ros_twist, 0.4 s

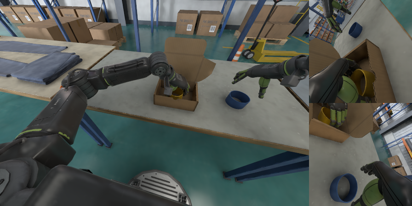R 556 -300 103, 19 -17 -97, 70 71 1, 96, tips 15 -12 123, 21 106 124, 4 106 125, -13 107 122, -28 104 102. L 513 7 35, 23 10 -97, -38 92 0, 71, tips 15 -3 124, 21 -89 125, 4 -89 125, -12 -84 122, -28 -85 109. Base. Head 14 48. Camera 99 18 410, 65 16 -74, 24 -97 0

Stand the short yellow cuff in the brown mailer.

right_twist: {linear: {x: 0.011, y: 0.000, z: -0.131}, angular: {x: -0.01, y: -0.02, z: 0.02}}
right_gripper: {position: 0.096}
right_thumb: {thumb_x: 0.000, thumb_y: 0.000, thumb_z: 0.000}
right_index: {index_x: 0.000, index_y: 0.000, index_z: 0.000}
right_middle: {middle_x: 0.000, middle_y: 0.000, middle_z: 0.000}
right_ring: {ring_x: 0.000, ring_y: 0.000, ring_z: 0.000}
right_little: {little_x: 0.000, little_y: 0.000, little_z: 0.000}
left_twist: {linear: {x: -0.002, y: 0.003, z: 0.096}, angular: {x: 0.00, y: 0.00, z: 0.00}}
left_gripper: {position: 0.096}
left_thumb: {thumb_x: 0.000, thumb_y: 0.041, thumb_z: -0.003}
left_index: {index_x: 0.000, index_y: -0.036, index_z: 0.000}
left_middle: {middle_x: 0.000, middle_y: -0.043, middle_z: 0.000}
left_ring: {ring_x: 0.000, ring_y: -0.049, ring_z: 0.000}
left_little: {little_x: 0.000, little_y: -0.046, little_z: -0.016}
cmd_vel: {linear: {x: 0.000, y: 0.000}, angular: {z: 0.000}}
head: {pan: 0.00, tilt: 0.00}
